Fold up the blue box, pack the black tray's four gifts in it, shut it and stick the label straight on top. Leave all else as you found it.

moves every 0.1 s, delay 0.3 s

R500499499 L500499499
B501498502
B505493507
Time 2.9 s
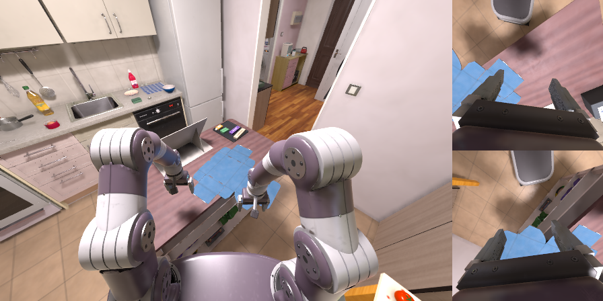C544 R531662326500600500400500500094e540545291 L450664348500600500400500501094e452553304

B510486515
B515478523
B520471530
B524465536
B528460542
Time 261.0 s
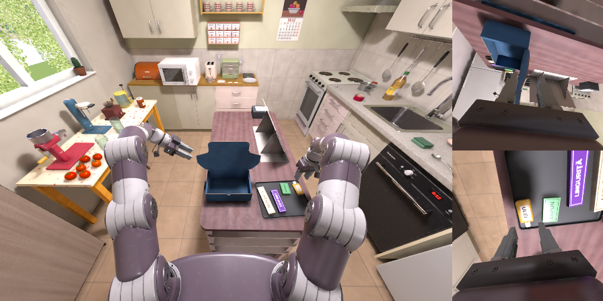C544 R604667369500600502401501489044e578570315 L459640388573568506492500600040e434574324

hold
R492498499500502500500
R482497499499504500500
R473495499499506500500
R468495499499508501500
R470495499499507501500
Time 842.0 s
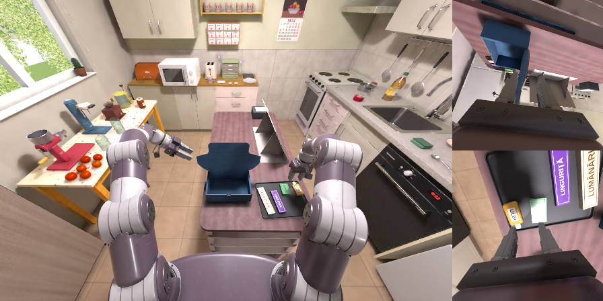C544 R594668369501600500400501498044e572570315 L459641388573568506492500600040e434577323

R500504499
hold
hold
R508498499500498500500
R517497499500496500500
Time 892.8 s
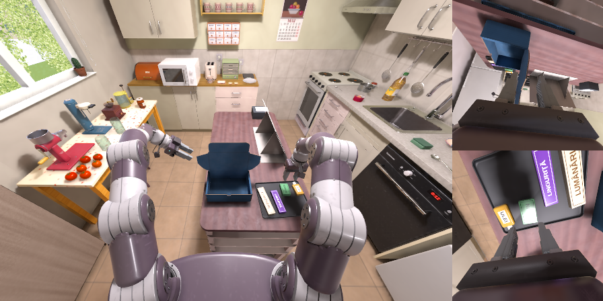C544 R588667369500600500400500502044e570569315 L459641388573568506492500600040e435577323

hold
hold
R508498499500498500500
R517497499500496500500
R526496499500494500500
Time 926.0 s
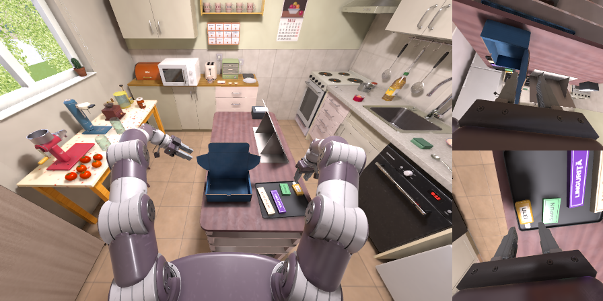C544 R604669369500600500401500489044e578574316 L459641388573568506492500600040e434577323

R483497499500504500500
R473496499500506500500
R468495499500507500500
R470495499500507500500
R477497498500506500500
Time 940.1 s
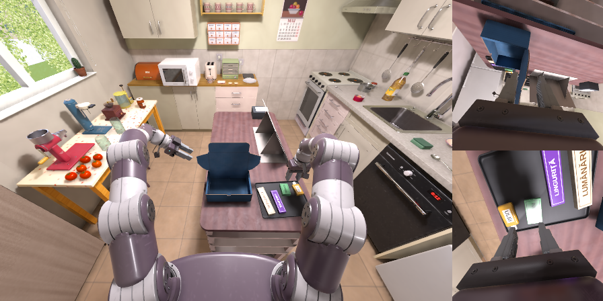C544 R594668369500600499400500497044e573571316 L459641388573568506492500600040e434577323

R504505499
hold
R499501499
hold
hold
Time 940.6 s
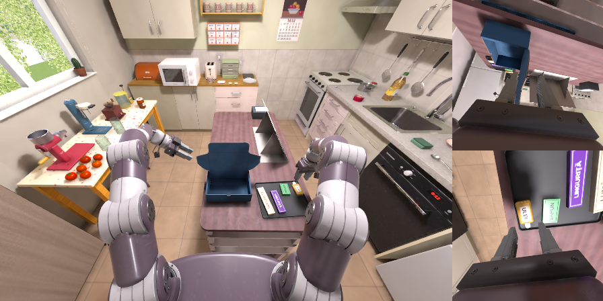C544 R604668368500600500401500489044e578573316 L459641388573568506492500600040e434577323

R491498499500502500500
R482497499500504500500
R473496499500506500500
R469495499500508500500
R471495500500507500500
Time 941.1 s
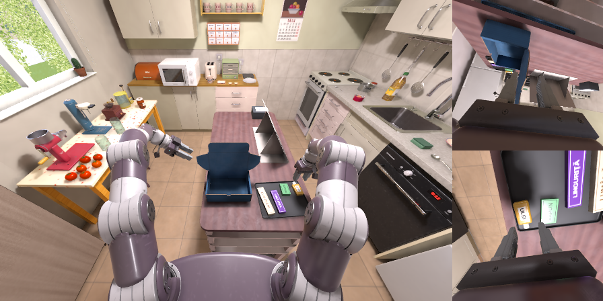C544 R601669369500600500400500491044e577573316 L459641388573568506492500600040e434577323

R477497499500506501500
R487502499
R496506499
hold
R501501499
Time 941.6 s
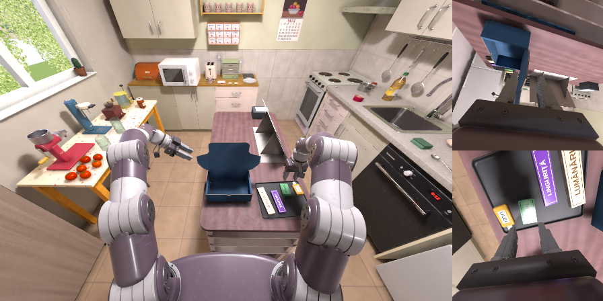C544 R588667369500600500400500503044e570569315 L459641388573568506492500600040e435577323

hold
hold
R508498499500498500500
R517497499501496499500
R526496499501494499500
R531495499501493500500
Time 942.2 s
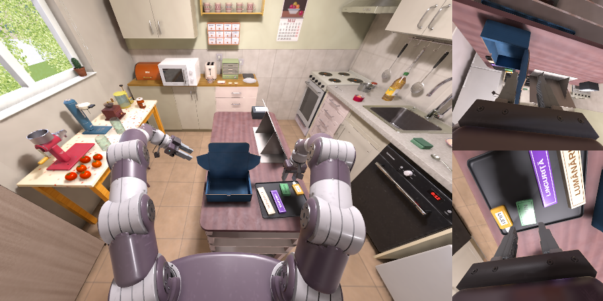C544 R588669369500600500400500503044e569570316 L459641388573568506492500600040e434577323

R529495499501493500500
R523497499501494499500
R513501499
R504506498
R500504499
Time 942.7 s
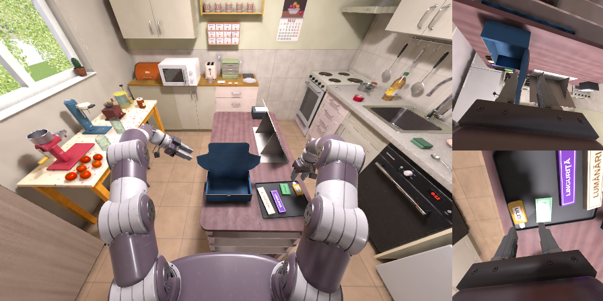C544 R601667369500600501400500492044e576572315 L459641388573568506492500600040e434577323

R499501499
hold
hold
R492498499500502500500
R482497499500504500500
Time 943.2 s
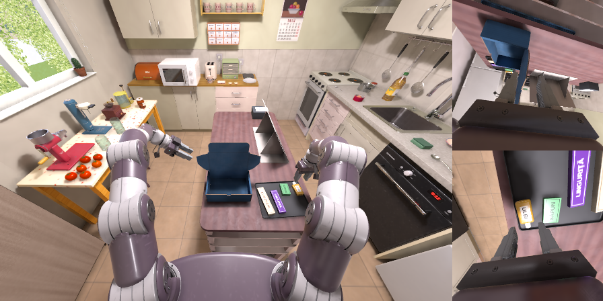C544 R604669369501600501401501489044e578573315 L459641388573568506492500600040e434577323

R473495499499506500500
R468494499499508501500
R471495499499507501500
R477497499499505501500
R487502499
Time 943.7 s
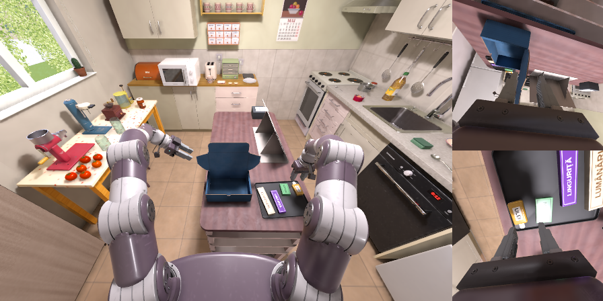C544 R597668369501600501400501495044e574571315 L459641388573568506492500600040e434577323

R496506499
R500505499
hold
hold
hold
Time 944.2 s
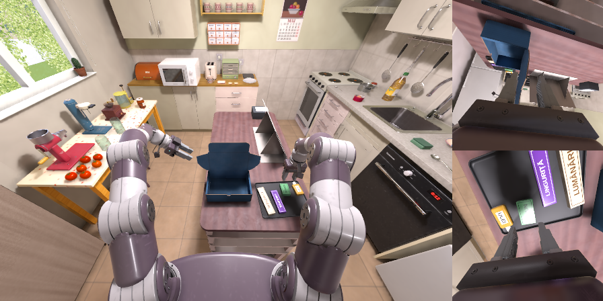C544 R588668369500600500400500503044e569570316 L459641388573568506492500600040e434577323

R508498499500499500500
R517497499500496500500
R526496498500494500500
R531495498500492500500
R529496498501493500500
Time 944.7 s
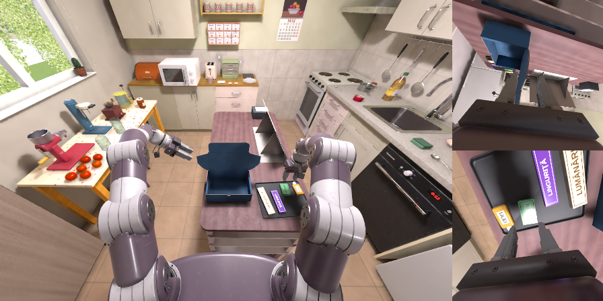C544 R590669369500600500400500501044e570570316 L459641388573568506492500600040e435577323

R523497499501494500500
R512501499
R504505499500499499500
hold
hold
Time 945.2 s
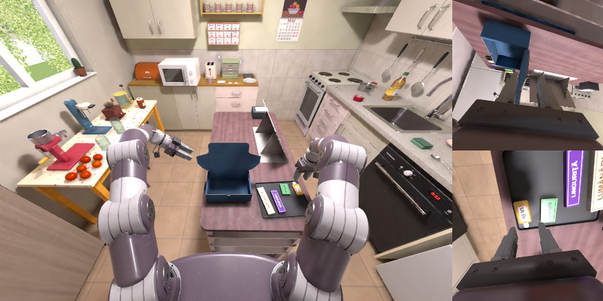C544 R604667369499600500401499489044e577573315 L459641388573568506492500600040e434577323

R499499499
hold
R498499499
R492498499500502500500
R483497499500504500500
R474496499500506500500
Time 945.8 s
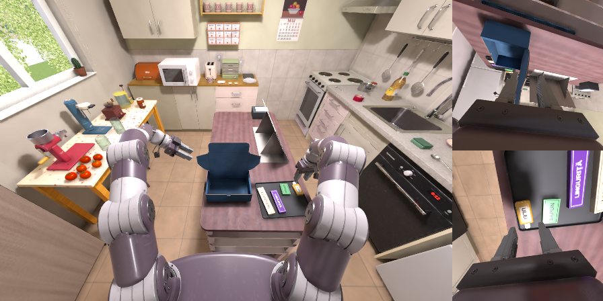C544 R604669369500600500401500489044e578574316 L459641388573568506492500600040e434577323

R469495499500508500500
R471496500500507500500
R477498499500506500500
R487502499
R496505499500501501500
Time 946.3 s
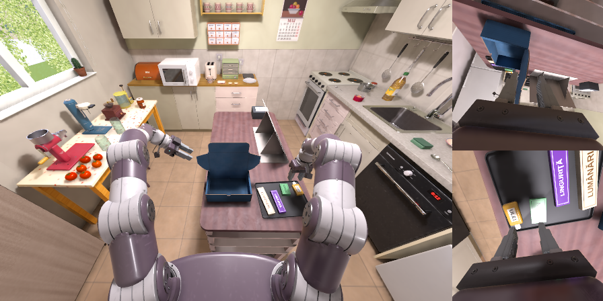C544 R594668369500600500400500497044e572570315 L459641388573568506492500600040e434577323

R500504499
hold
hold
hold
R508498499500498500500
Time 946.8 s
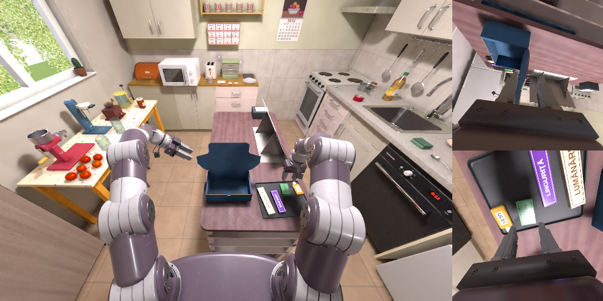C544 R588669369500600500400500503044e569570316 L459641388573568506492500600040e434577323

R517497499500496500500
R527496499500494500500
R531495498500492500500
R529495498500493500500
R523496499500495499500
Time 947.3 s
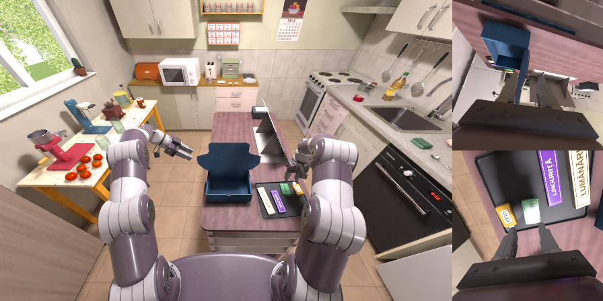C544 R593668369500600500400500499044e571571316 L459641388573568506492500600040e434577323

R512502499500497499500
R503505499
R500504499
hold
hold
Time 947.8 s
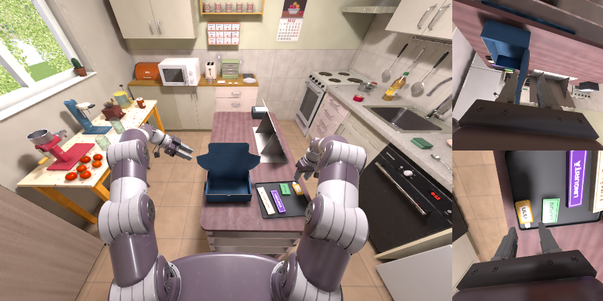C544 R604668369500600499401500489044e577573316 L459641388573568506492500600040e434577323

hold
R491498499500502500500
R482497499500504500500
R474496499500506500500
R469495499500508500500
R471496499500507500500
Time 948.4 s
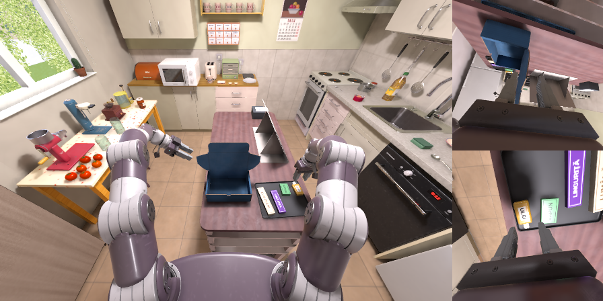C544 R602669369500600499400500491044e577573316 L459641388573568506492500600040e434577323

R477497499500505501500
R487502499500503501500
R496506499
R500505499
R501501499
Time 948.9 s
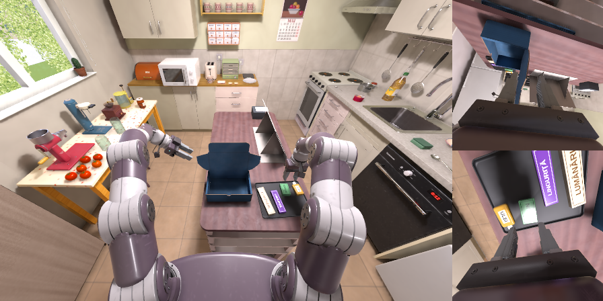C544 R588667369500600500400500502044e570569315 L459641388573568506492500600040e435577323

hold
hold
R508498499501498500500
R517497499501496500500
R526496499501494499500
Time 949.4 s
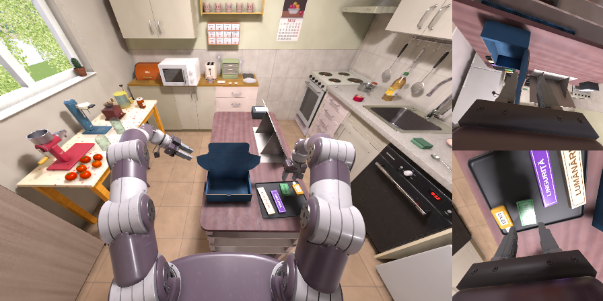C544 R588669369500600499400500503044e569570316 L459641388573568506492500600040e434577323

R531495498501492499500
R529495498501493499500
R523497499501495499500
R512501499500497500500
R503505499500499500500
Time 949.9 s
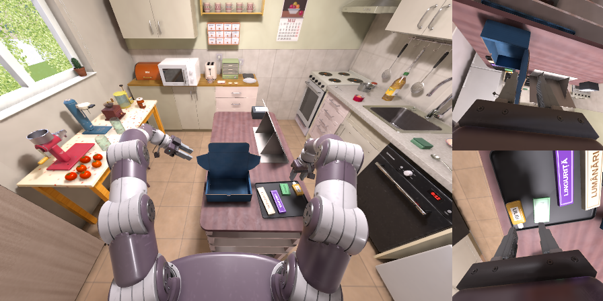C544 R600667368500600501400500493044e574571315 L459641388573568506492500600040e434577323

R500504499
hold
hold
hold
R492498499500502500500
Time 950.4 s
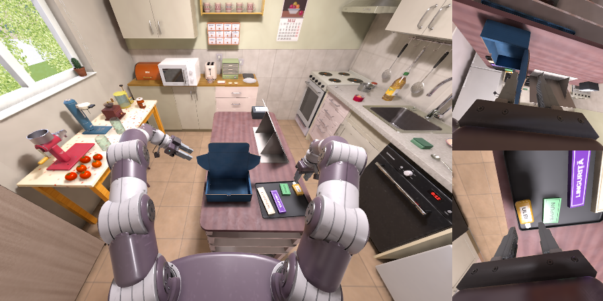C544 R604669368500600501401501489044e578573315 L459641388573568506492500600040e434577323

R483497499500504500500
R473496499499506500500
R468495499499507501500
R470495499499507501500
R477497499499506501500
R487502498
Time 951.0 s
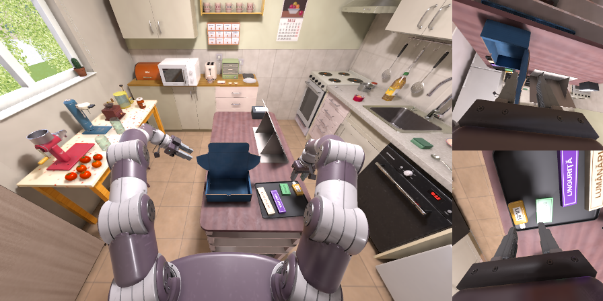C544 R598668369501600501400501495044e574571315 L459641388573568506492500600040e434577323

R496506499
R500504499
hold
hold
R508498499500498500500
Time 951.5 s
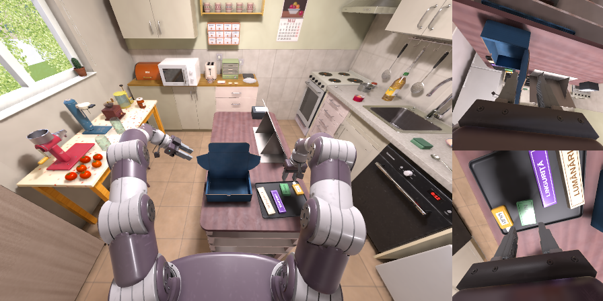C544 R588668369500600500400500503044e569570316 L459641388573568506492500600040e434577323

R517497499500496500500
R526496499500494500500
R531496499500493500500
R529496499501493500500
R523497499501494499500
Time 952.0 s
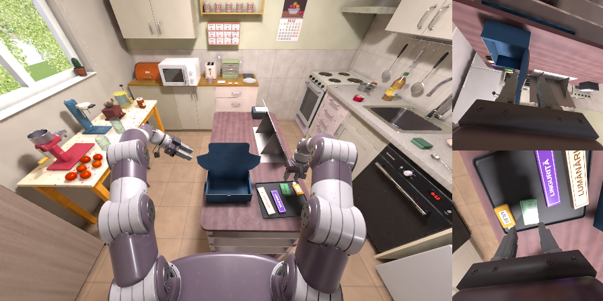C544 R592668369500600499400500500044e571570316 L459641388573568506492500600040e435577323

R512502498500497499500
R503505499
R500504499
hold
hold
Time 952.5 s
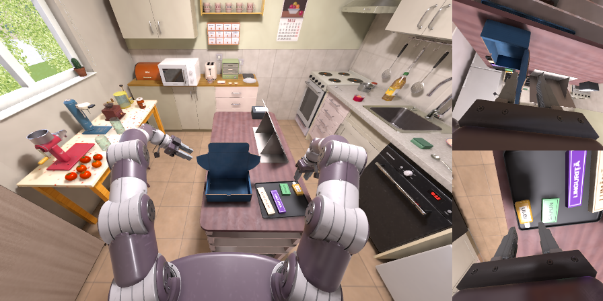C544 R604668368500600500401500489044e577573316 L459641388573568506492500600040e434577323

R499499499
R498499499
R491498499500502500500
R483497499500504500500
R474496499500506500500
R469495499500507500500
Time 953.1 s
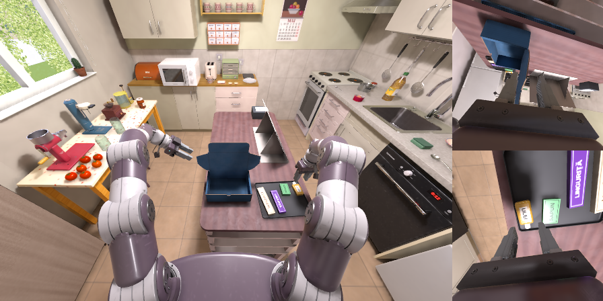C544 R604669369500600500401500489044e578574316 L459641388573568506492500600040e434577323

R471495500500507500500
R477496499500506501500
R488501499
R496506499
R500505499500500500500
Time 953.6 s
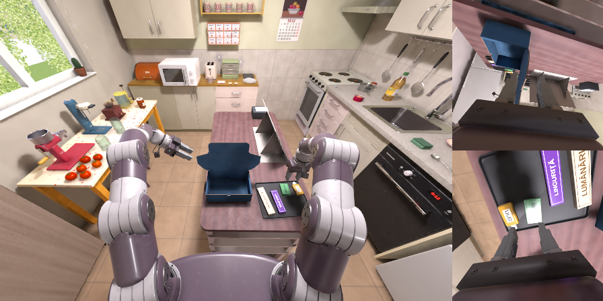C544 R591667369501600500400501500044e571570315 L459641388573568506492500600040e434577323

hold
hold
hold
R508498499500498500500
R518497499500496500500
